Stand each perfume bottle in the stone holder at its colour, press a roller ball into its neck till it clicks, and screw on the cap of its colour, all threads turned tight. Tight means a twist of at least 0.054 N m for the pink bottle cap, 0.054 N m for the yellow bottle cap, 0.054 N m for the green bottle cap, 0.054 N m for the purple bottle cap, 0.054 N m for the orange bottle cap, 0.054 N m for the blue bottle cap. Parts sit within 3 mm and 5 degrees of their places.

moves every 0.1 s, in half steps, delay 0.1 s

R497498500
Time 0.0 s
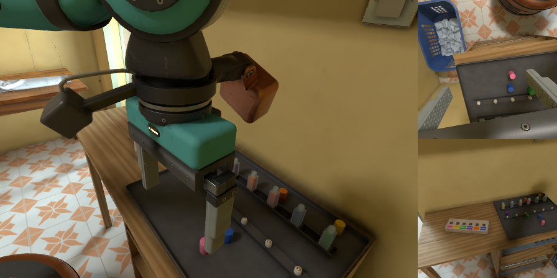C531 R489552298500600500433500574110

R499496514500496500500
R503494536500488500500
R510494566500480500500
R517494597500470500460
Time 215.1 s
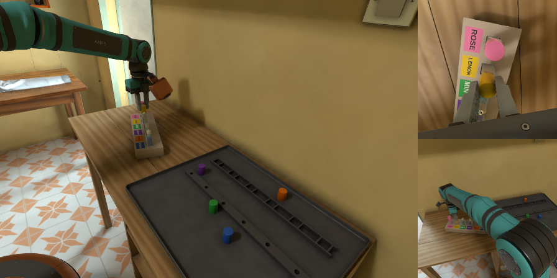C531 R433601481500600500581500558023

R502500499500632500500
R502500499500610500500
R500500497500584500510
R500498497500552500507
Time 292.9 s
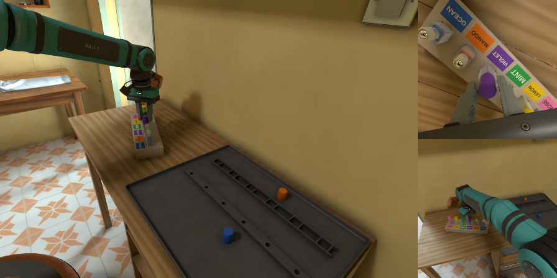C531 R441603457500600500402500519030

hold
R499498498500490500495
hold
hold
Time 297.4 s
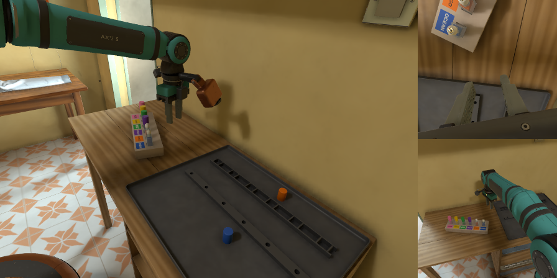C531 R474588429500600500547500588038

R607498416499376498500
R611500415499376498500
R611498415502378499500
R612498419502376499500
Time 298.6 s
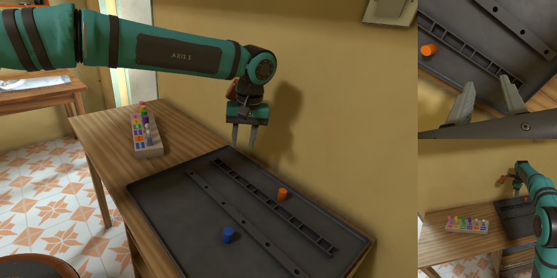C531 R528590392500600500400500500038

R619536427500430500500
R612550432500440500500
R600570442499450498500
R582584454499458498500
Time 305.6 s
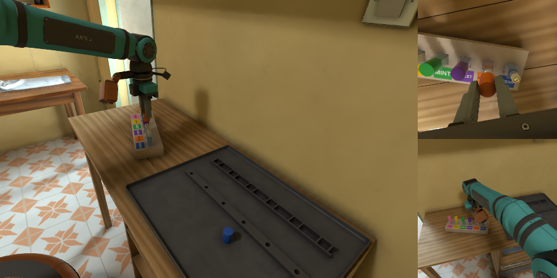C531 R445593446500600500564500423023

hold
R500498497
R502498496
hold
R500498497
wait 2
R497510497
R495520497
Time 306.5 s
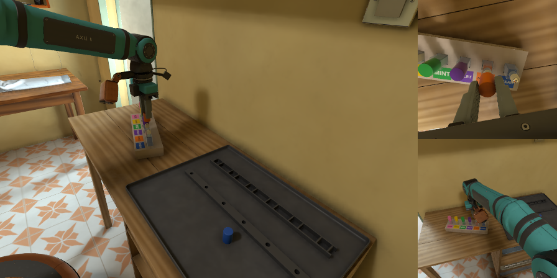C531 R445593446500600500564500423023

R496530498
R497534497
R499532498
R499526498
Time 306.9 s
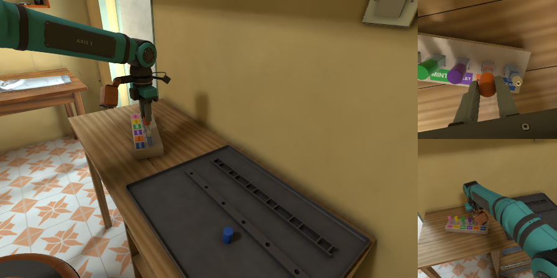C531 R445597446500600500564500423023

R499516498
hold
hold
hold
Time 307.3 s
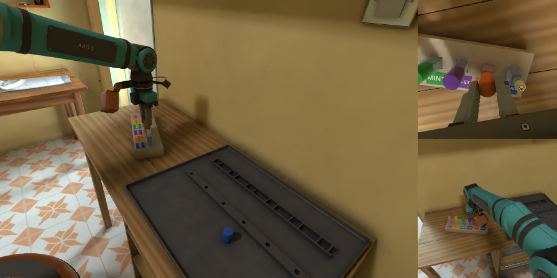C531 R445600446500600500564500423023

R499502498500544500500
R499502498500590500500
R499502498500628500500
R499502498501642502500
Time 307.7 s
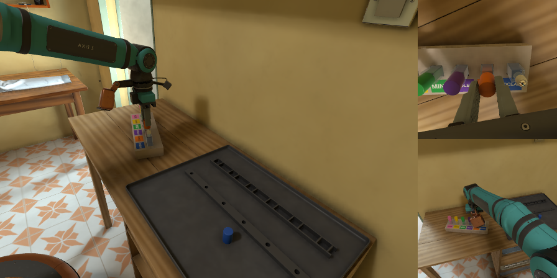C531 R445600446501600500541499409023

R500502497501646502500
R500502497501646502500
R499502498500648500500
R499502498500648500500
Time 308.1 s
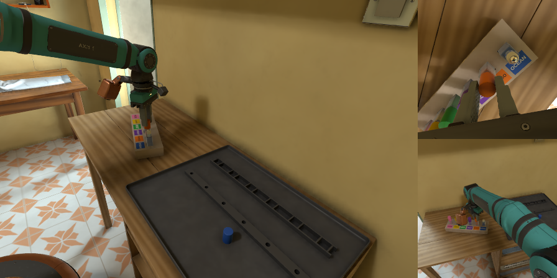C531 R445600446500600500463500407023

R499502498502648499500
R500502497502648499500
R500502497502648499500
R500502497500648500500
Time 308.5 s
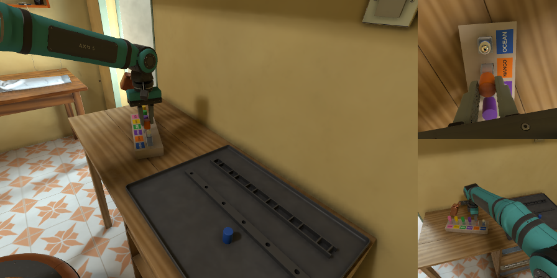C531 R445600446500600500407500464023

R499502498500648500500
R499502498499648498500
R499502498499648498500
R500502497500646497500
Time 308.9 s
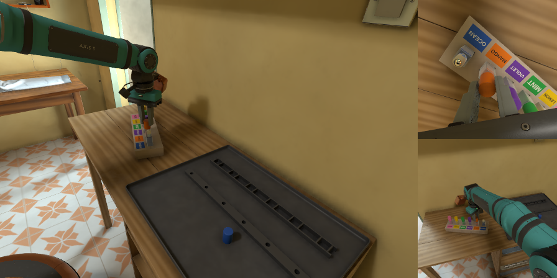C531 R445600446499600500410500543023

R500502497500646497500
R500502497500648497500
R499502498500648500500
R497502497500648500500
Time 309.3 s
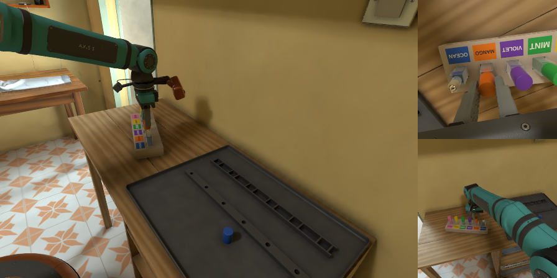C531 R445601446500600500469500595023

R497502497500648500500
R497502497500648500500
R499502498498648501500
R499502498498648501500
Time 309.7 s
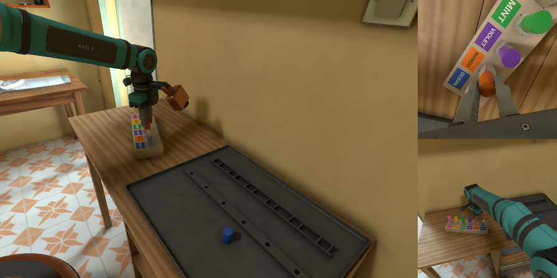C531 R445601445500600501548499588023

R499502498498648501500
R499502498500648500500
R499502498500642500500
R499502498500632500500
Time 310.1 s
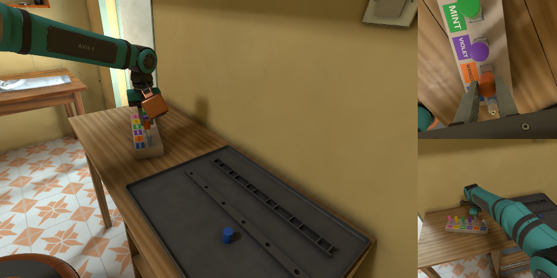C531 R445601445500600500597500525023

R499502498500610500500
R499500498500584500510
R499500498500554500507
hold
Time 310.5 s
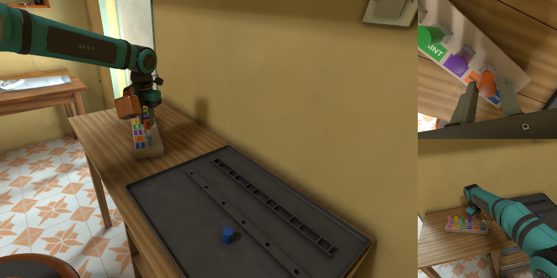C531 R445601445500600500594500466032

R499498498500512500500
hold
hold
hold
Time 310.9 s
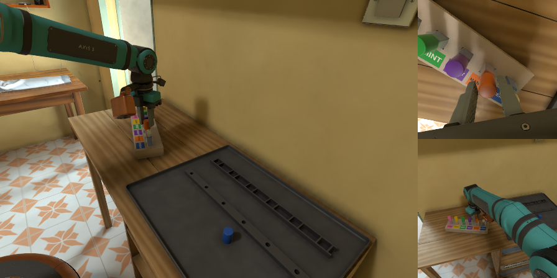C531 R445601446500600500591500459030

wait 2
R500496497501454502500
R500496497501410502500
R500496497500372500500
R499498498500360500500
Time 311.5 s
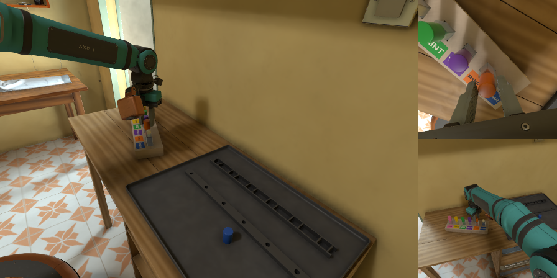C531 R445601445500600500599500485030

R499498498500356500500
R499498498500354500500
R499498498502354499500
R499498498502354499500
